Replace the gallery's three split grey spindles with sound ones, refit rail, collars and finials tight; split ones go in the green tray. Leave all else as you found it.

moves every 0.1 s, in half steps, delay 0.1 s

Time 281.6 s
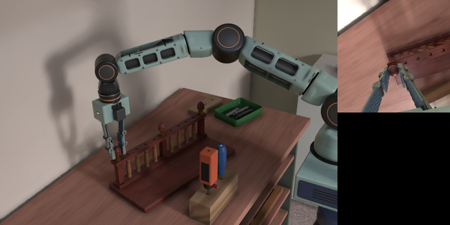C529 R451699544501600500581499558027e538617552

R499508502500606500500
R500506500500608500500
R500506500500606500500
R500504500500600500500e501494491
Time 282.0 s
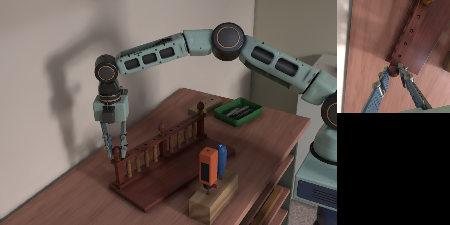C529 R451700544500600500598499482028e538615549

R500502500500562500500
R500502500500522500500
hold
hold
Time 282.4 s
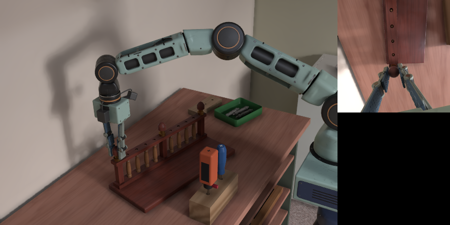C529 R451700544500600500585500447027e538614548

R500502500500500500490
R500502500500500500490
R500502500500500500490
hold
hold
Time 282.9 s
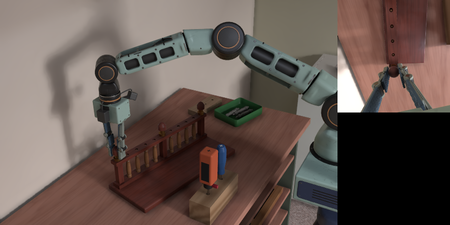C529 R451700544500600500585500447026e538614548

R500508500
R500514500500506500500
R498514499500534500500
R498514499500568500500
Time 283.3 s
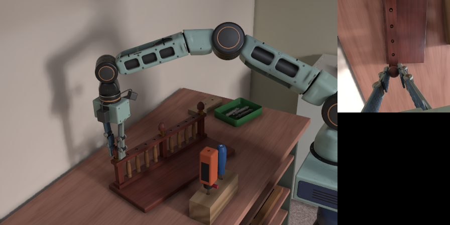C529 R451700544500600500584500446025e537614548

R500514500501582498500
R500514500501578498500
R500512500501552498500e499500497
R500512500
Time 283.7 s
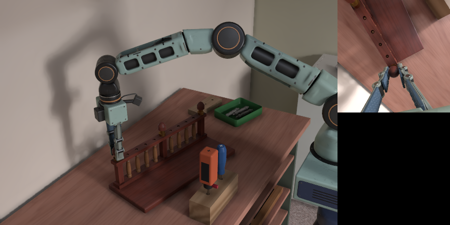C529 R451700544500600500546500411026e537612545

hold
hold
R500506500500502500500
R500502500500500500514
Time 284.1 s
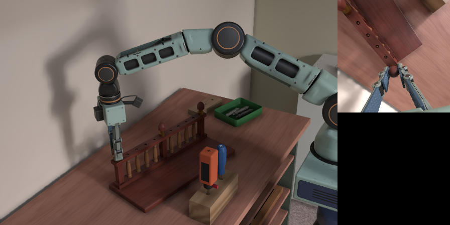C529 R451700544500600500539500408026e537612545

hold
R500500500
hold
hold
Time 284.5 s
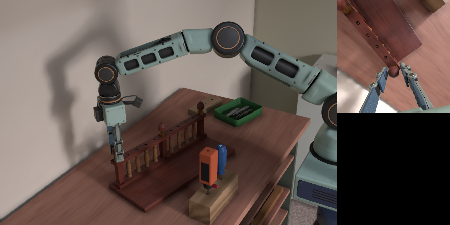C529 R451700544500600500539500408040e537612545

hold
R500476500
R504452500500496500540
R524452502498478503540
R551472504496456507540
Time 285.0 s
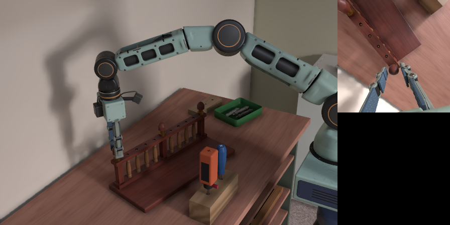C529 R452695544500600500540500408040e538610545

R578502509492434509540e578436561
R597526508488418509538e586452578
R602538508486412508500e581472580
R603540507484410507500e573492577
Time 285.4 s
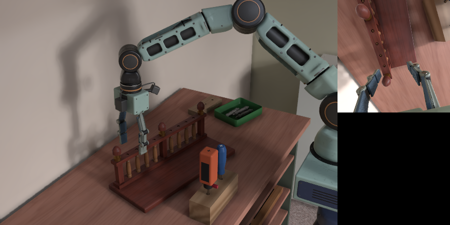C529 R467694545495600494577500436087e554596557

R603538507482410503500e564510577
R604538508482410499500e556526574
R605540510483410497500e546538568
R603542509482412494500e535544560
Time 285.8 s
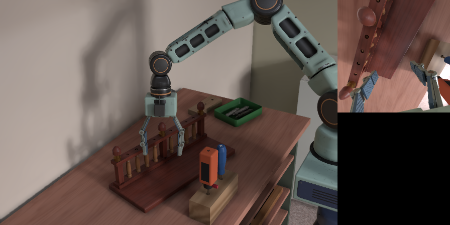C529 R490703547500598480600500500097e569597573

R599544509483416493500e522546550
R587548509486424492500e508544537
R564556505492444493500e496544527
R537560503496468495500
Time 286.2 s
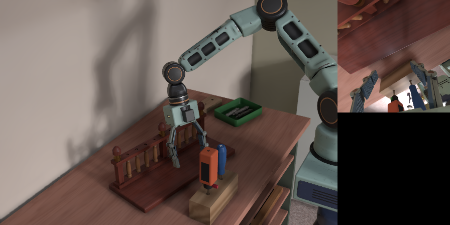C529 R512713549518595474581500559097e575606584

R518558501498486496500
R504548500499496497500
R500528500
hold
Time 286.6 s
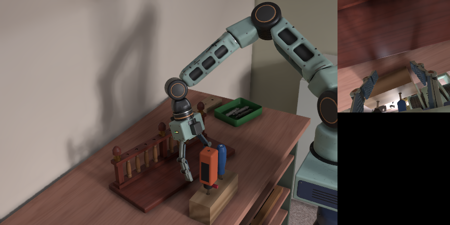C529 R517725549525594475570500571097e572613587

hold
hold
R500512500
R500524500
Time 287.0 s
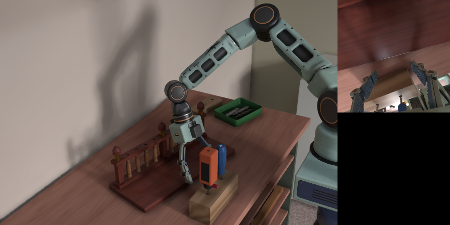C529 R517726549525594476571500571097e572614587

R497530501
R496530502e492526507
R494522506e494520506
R492512509
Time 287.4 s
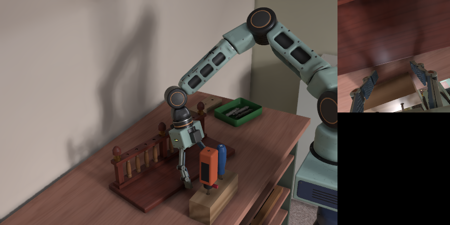C529 R517732549525594476571500571097e570618588

R488504512
R486500513
R484500516
R477500524
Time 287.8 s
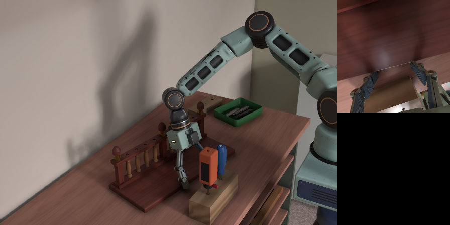C529 R515733551525594475571500571097e568620588

R472500528
R468500530
R467500532e488522500
R467502532
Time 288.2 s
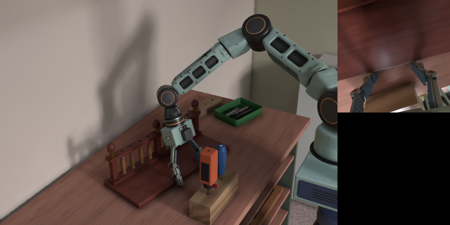C529 R509733557525594476571500571097e566623587

R467502532
R467502532
R468502530
R470502531
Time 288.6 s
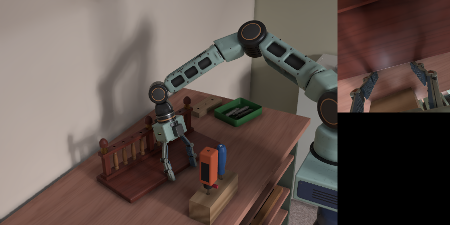C529 R502733564525594475570500571097e563627587

R474502524
R482502519
R489502510
hold
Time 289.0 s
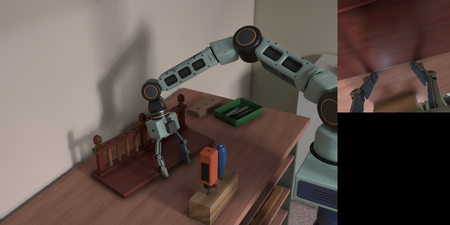C529 R497733569525594475571500571097e559631585

hold
R513484489502500501500e517482507
R528464479503500502540
R541436485506500506540
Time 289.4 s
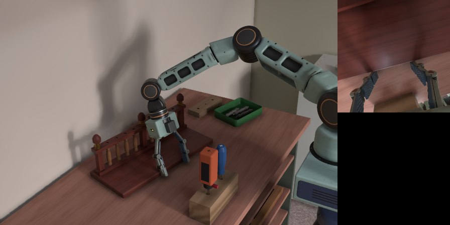C529 R497732569525594476571500571097e560629586

R548414498508500509540
R550404510512500512534e582400499
R548402514514500513500e584406491
R547402516514500513500e586406480
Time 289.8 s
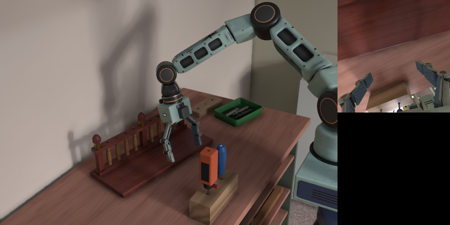C529 R507715568517597483571500571129e574610586

R548402517514500513500e588408468
R548404517514500513500e589416459
R544408516514500513500e584426454
R536424514510500511500
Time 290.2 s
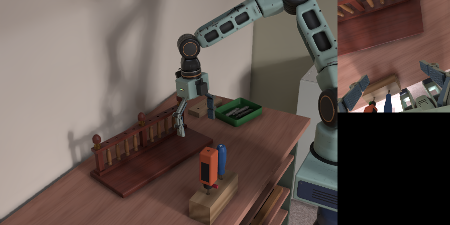C529 R517694572506600494571500571138e594590579

R527446509506500506500
R510474506503500502500
hold
hold
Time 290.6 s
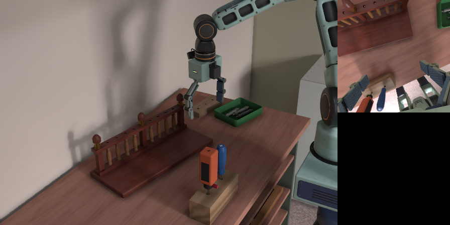C529 R523681574500600501571500571138e606580571

R500500500
hold
R500500500
hold
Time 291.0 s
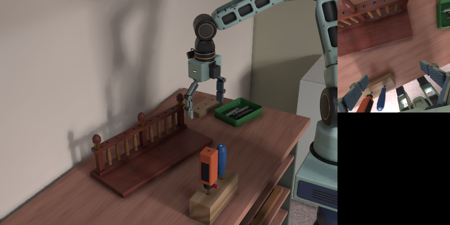C529 R523681574500600501571499571138e605580572

hold
hold
hold
hold
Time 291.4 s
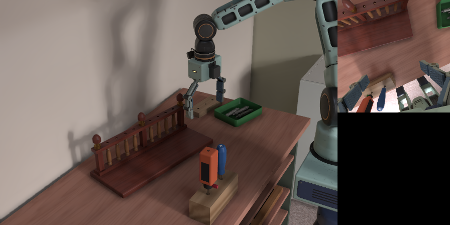C529 R523681574500600501571499571138e605580572

hold
hold
hold
hold
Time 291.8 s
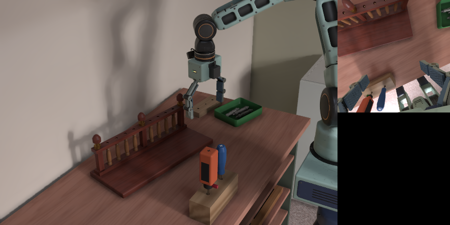C529 R523681574500600501571499571138e605580572

done
